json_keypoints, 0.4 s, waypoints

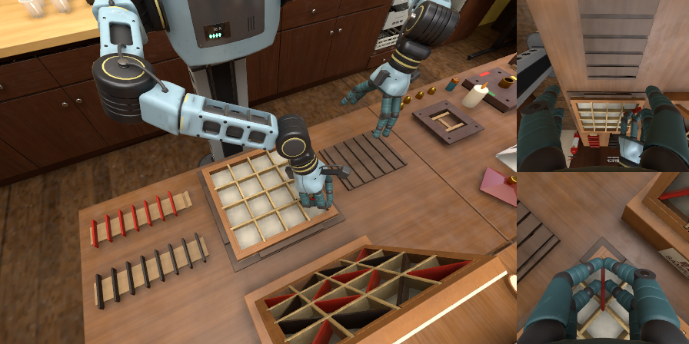R 572 44 69, 32 31 -89, 69 -72 0, 0, tips 19 -6 130, 19 7 130, -19 9 131, -19 -9 131. L 449 234 171, 0 -30 -95, 100 0 0, 112, tips 19 66 131, 19 -66 131, -19 -66 131, -19 66 131. Base. Camera 767 -214 622, -51 22 -83, 42 91 -1
{"right": {"points": [533.2, 6.0, 176.5, 565.0, 50.9, 69.4, 578.9, 36.5, 69.3], "thumb": [18.6, -6.1, 130.2], "index": [18.6, 7.1, 130.3], "middle": [-18.6, 9.2, 131.0], "ring": [-18.6, -9.1, 131.1]}, "left": {"points": [448.7, 269.5, 285.7, 514.4, 233.4, 171.2, 382.7, 233.9, 171.2], "thumb": [18.7, 66.1, 131.1], "index": [18.6, -66.1, 130.9], "middle": [-18.6, -66.2, 131.0], "ring": [-18.6, 66.3, 131.0]}, "base": [0.0, 0.0, 0.000]}

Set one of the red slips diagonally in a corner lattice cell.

{"right": {"points": [535.0, 6.8, 172.7, 567.0, 53.1, 66.2, 580.9, 38.8, 66.1], "thumb": [18.6, -3.5, 128.9], "index": [18.6, 3.7, 129.2], "middle": [-18.6, 3.7, 128.9], "ring": [-18.6, -3.7, 129.0]}, "left": {"points": [448.5, 268.9, 285.9, 514.2, 232.8, 171.4, 382.5, 233.3, 171.4], "thumb": [18.7, 66.0, 131.2], "index": [18.6, -66.0, 130.9], "middle": [-18.6, -66.1, 130.8], "ring": [-18.6, 65.9, 130.8]}}
